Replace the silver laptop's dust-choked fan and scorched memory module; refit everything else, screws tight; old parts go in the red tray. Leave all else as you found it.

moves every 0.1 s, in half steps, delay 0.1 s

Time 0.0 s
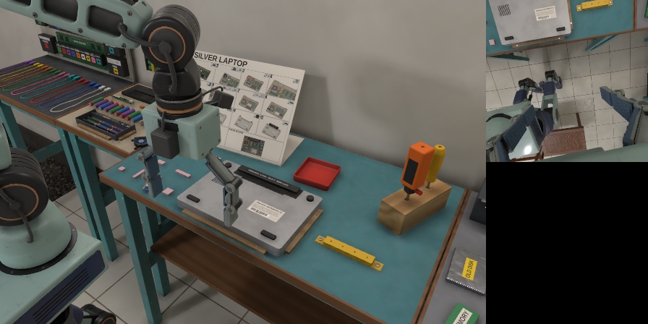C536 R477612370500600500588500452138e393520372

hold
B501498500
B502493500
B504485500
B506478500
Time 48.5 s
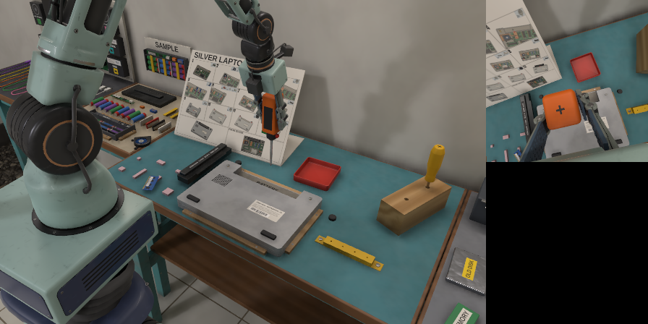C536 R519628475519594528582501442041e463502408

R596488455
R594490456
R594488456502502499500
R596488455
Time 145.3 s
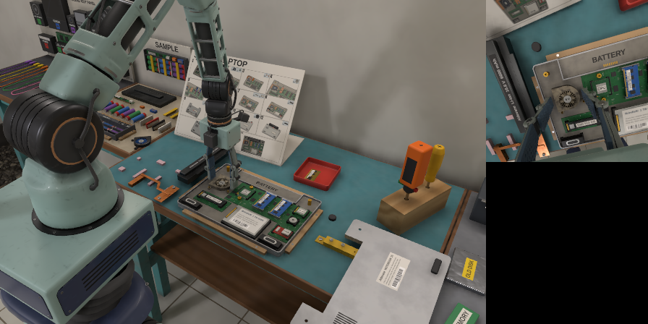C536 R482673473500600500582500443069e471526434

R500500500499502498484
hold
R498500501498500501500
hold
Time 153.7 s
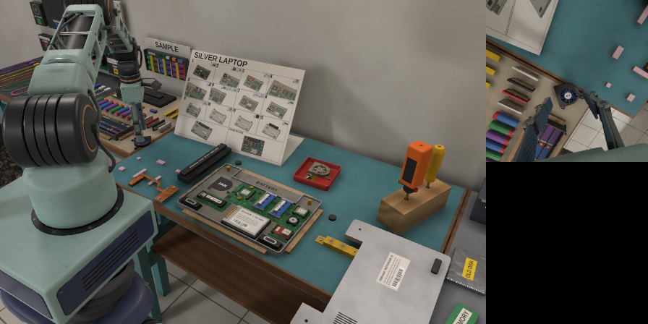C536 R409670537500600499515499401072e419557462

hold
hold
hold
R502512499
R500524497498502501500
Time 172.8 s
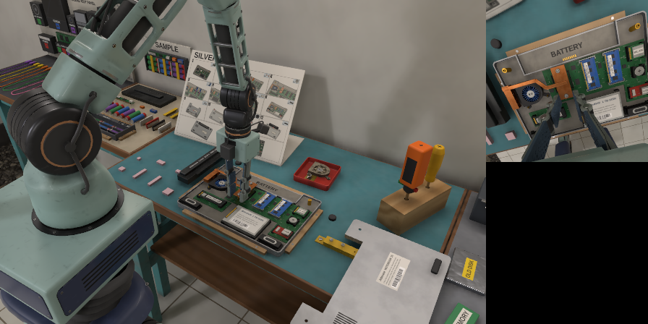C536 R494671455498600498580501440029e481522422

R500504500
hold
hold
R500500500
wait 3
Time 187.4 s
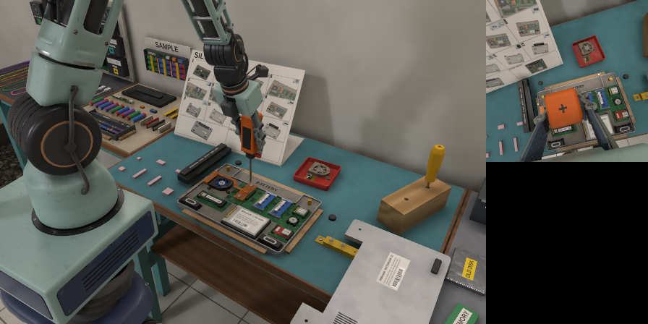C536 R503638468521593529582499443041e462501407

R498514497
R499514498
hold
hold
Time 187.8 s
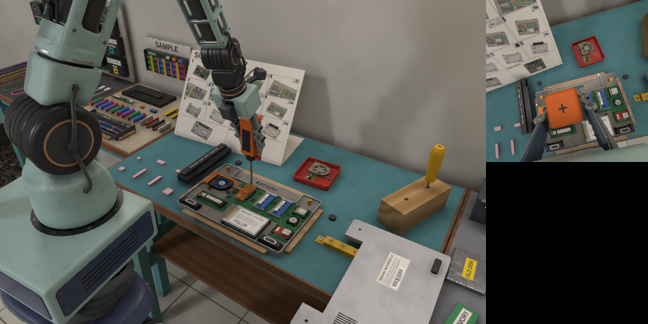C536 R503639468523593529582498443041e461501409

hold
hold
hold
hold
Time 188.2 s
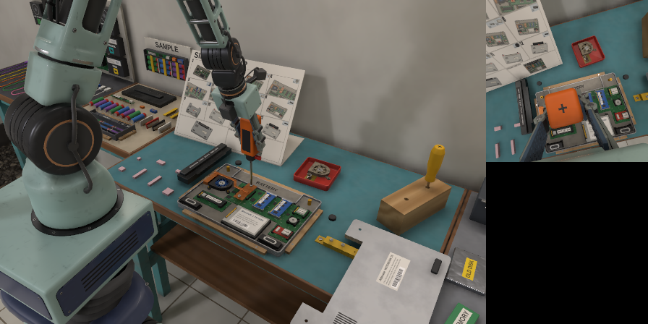C536 R503639468523593529582498443041e461502409

hold
hold
hold
hold
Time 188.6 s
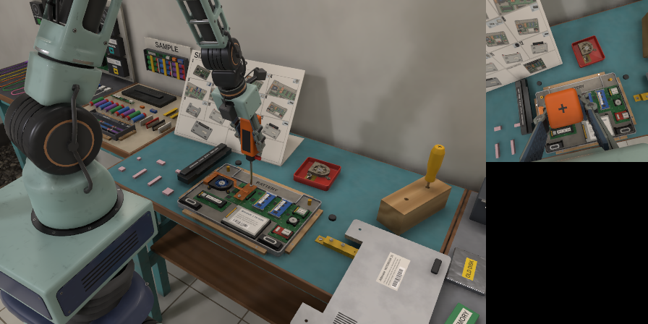C536 R503640468523593529582498443041e461502409

hold
hold
hold
hold
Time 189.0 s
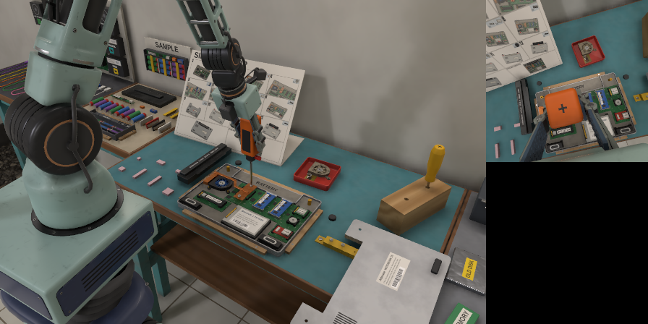C536 R503640468523593529582498443041e461502409

hold
hold
hold
hold
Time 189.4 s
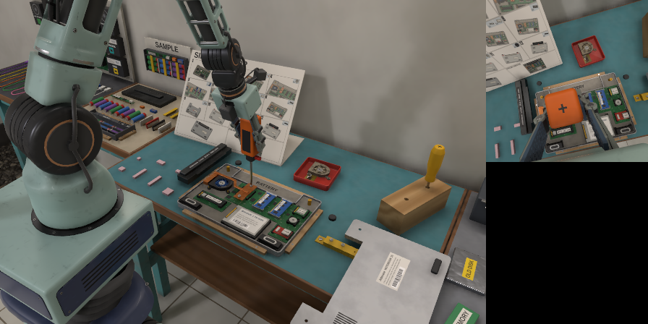C536 R503640468523593529582498443041e461502409

hold
hold
hold
hold
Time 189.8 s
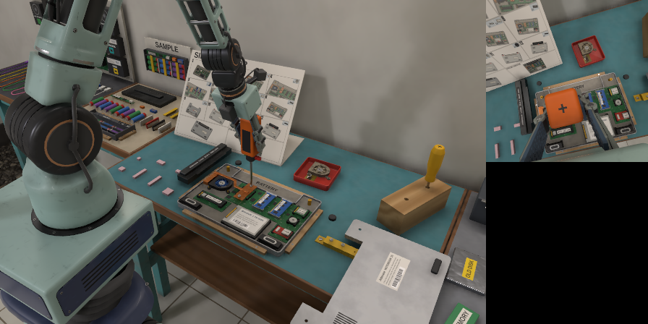C536 R503640468523593529582498443041e461502409

hold
hold
hold
hold
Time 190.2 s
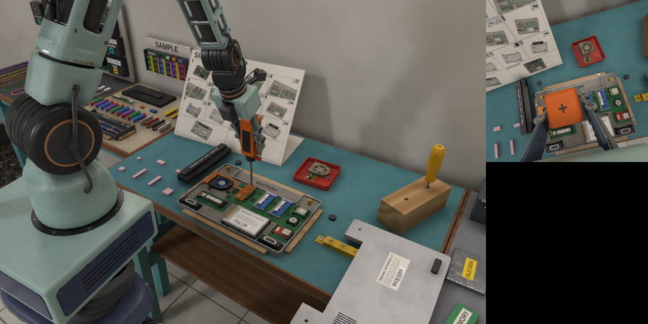C536 R503640468523593529582498443041e461502409

hold
hold
hold
hold
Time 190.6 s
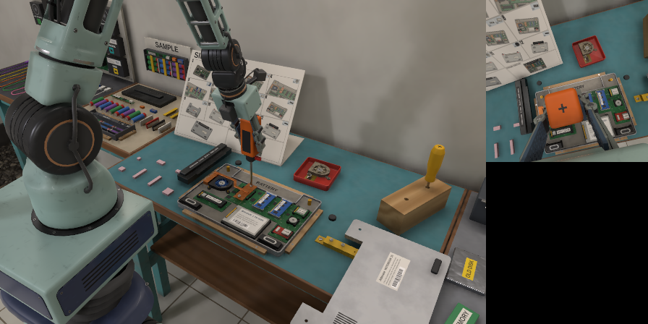C536 R503640468522593529582498443041e461502409

hold
hold
hold
hold
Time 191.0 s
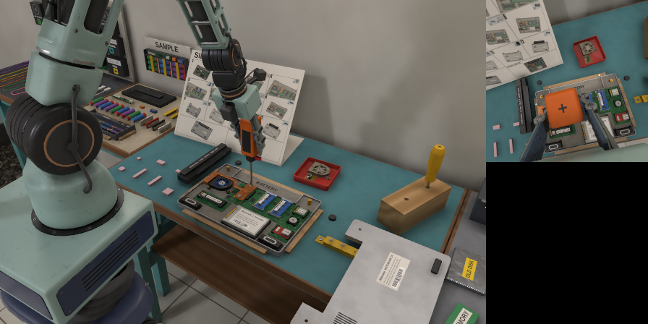C536 R503640468522593529583498445041e461502409

hold
hold
hold
hold
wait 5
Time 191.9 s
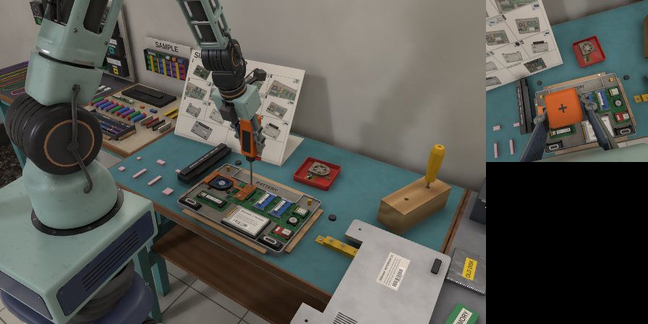C536 R503640468522593529583498444041e461502409

hold
R499504498498498501500
R499498498498494501500
R500488500498492501500
R499478498498494501500
R499470498501502502500
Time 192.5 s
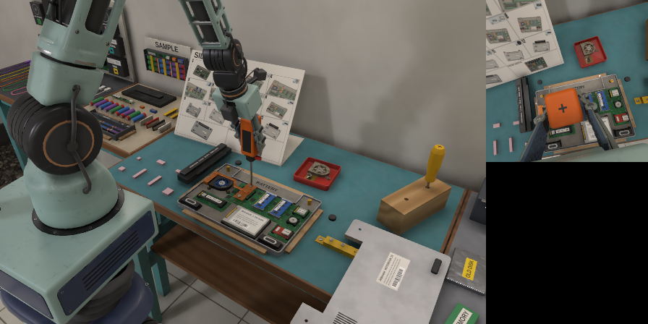C536 R503639468521593529585498447041e462502407

R496470495501510502500
R490478483500510500500
R480484472
R471494457500502500500
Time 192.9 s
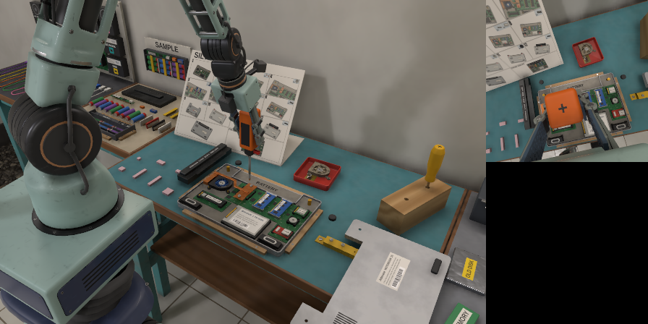C536 R502634466522593529582498443041e459499403

R466500450
R475508462
R486514478
R495510494
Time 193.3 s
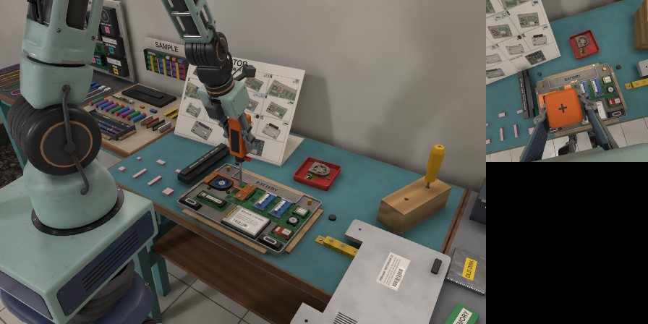C536 R496634457522593529582498442041e454496398

hold
hold
hold
hold
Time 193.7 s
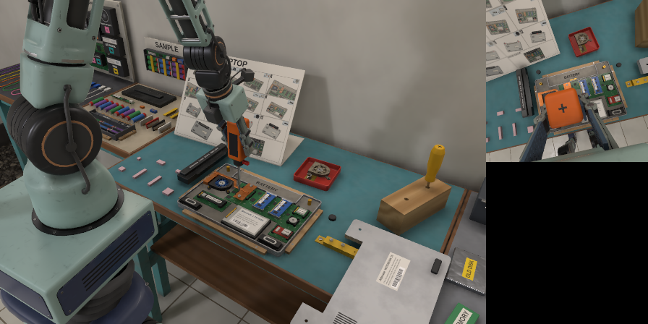C536 R495636457522593528582499442041e454496399

hold
hold
R500498497
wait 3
R497506500
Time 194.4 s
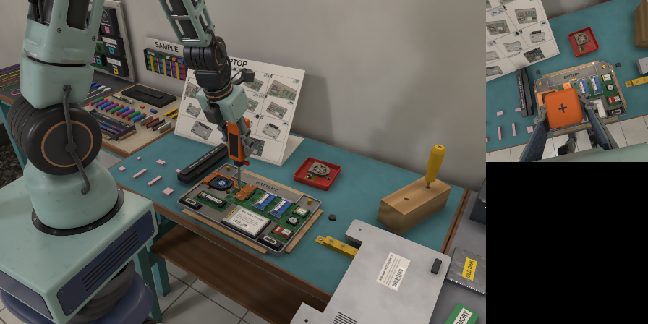C536 R495636456522593528582498442041e454496399

R496514498499500498500
R498520497
R498520497
R499516498
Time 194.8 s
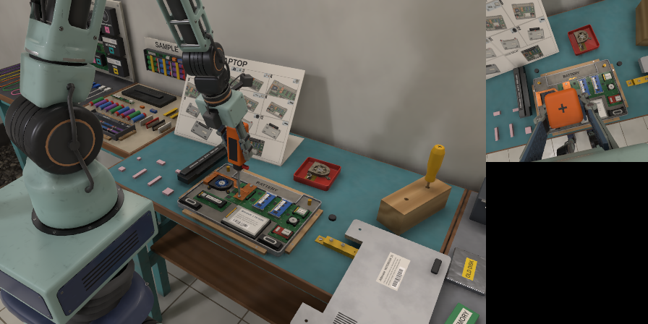C536 R495639456522593528582498442041e454497403

R499518498
R502518499500500500500
R503518498
hold
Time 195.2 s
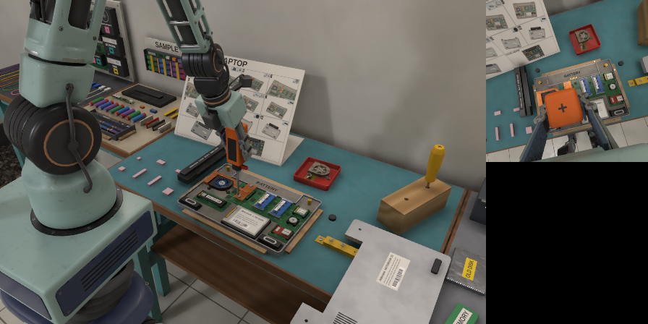C536 R494639456522593529582499443041e455497403

hold
hold
hold
hold
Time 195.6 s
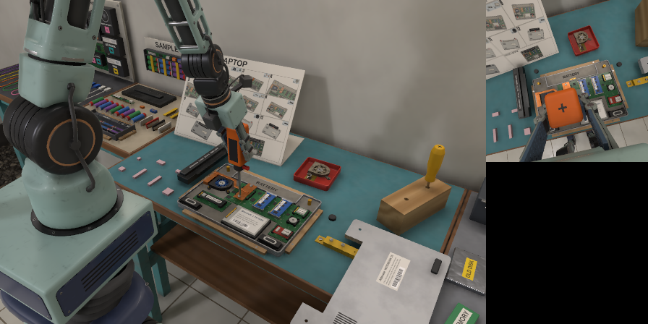C536 R495639456523593528582497443041e454497404

hold
hold
hold
hold
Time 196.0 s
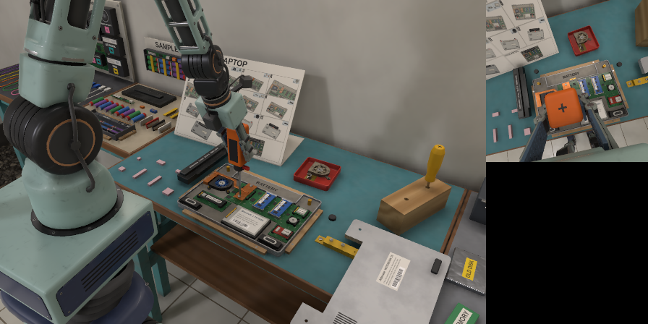C536 R495639456523593528582497443041e454497404

hold
hold
R496516495
hold
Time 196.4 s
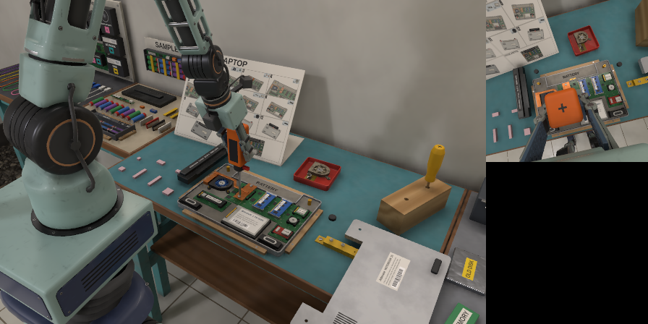C536 R495639456523593529582497442041e454497404

hold
hold
hold
hold
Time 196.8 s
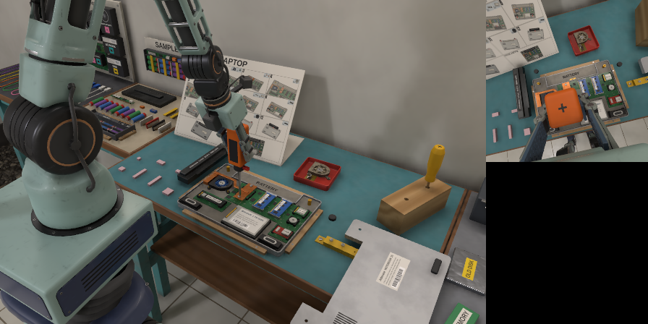C536 R495639456523593528582497443041e454497404

hold
hold
hold
hold
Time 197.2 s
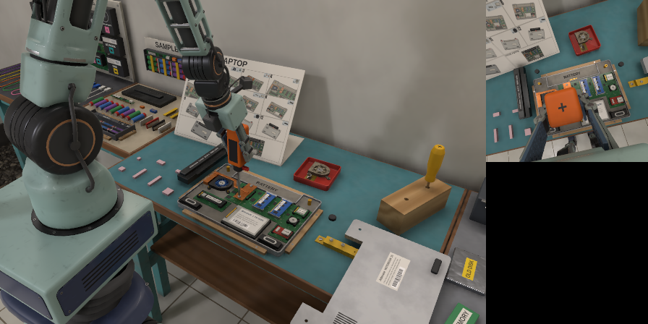C536 R495640456523593530582498443041e455498404

hold
hold
hold
hold
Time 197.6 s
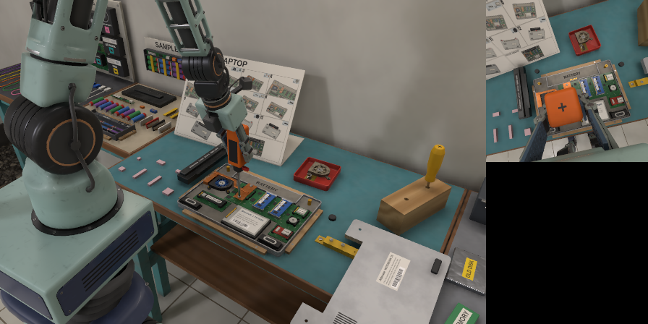C536 R495640456523593530582498443041e455498404

hold
hold
hold
hold
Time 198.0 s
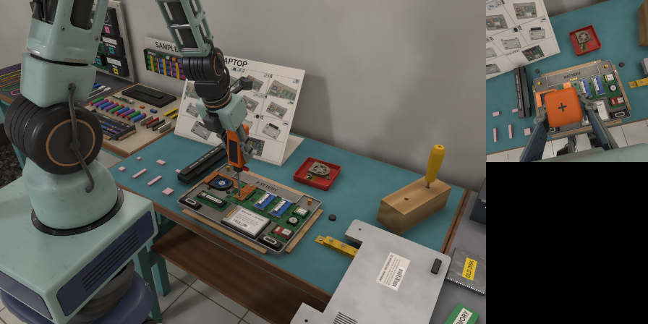C536 R495640456522593530583498444041e455498404

hold
hold
hold
hold
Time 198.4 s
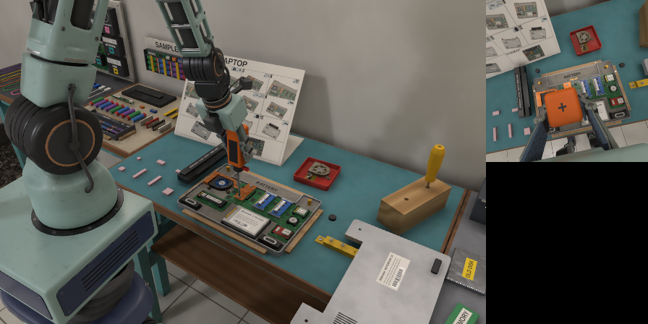C536 R495640456522593530583498444041e455498404

hold
hold
hold
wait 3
R499504496497498502500
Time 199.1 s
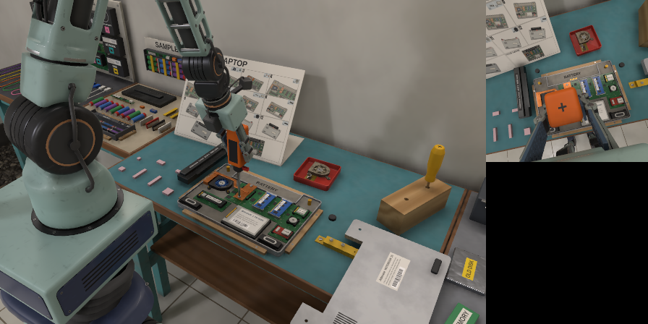C536 R495640456523593530583498444041e455498404

R499498498497494502500
R499484498497492502500
R499470498
R503466498500504500500
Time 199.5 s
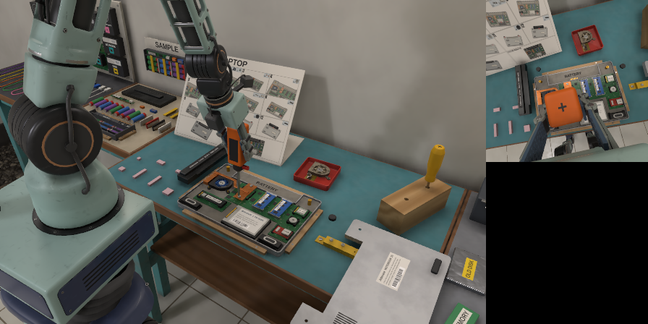C536 R495638456520593529585498447041e457497401

R512472496502512499500
R541478492
R572480487500504500500
R597482484
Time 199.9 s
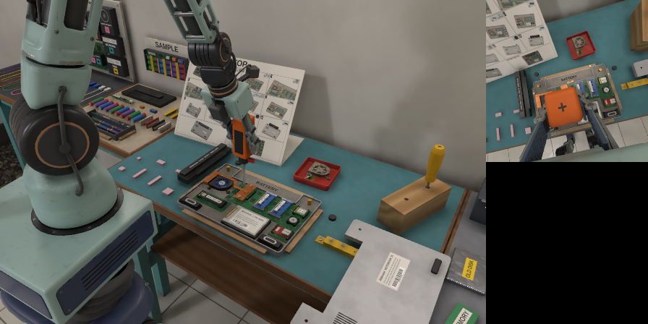C536 R501633455523593528582498443041e455495396

R604482484e564518456
R606482482
R606482480
R605484481
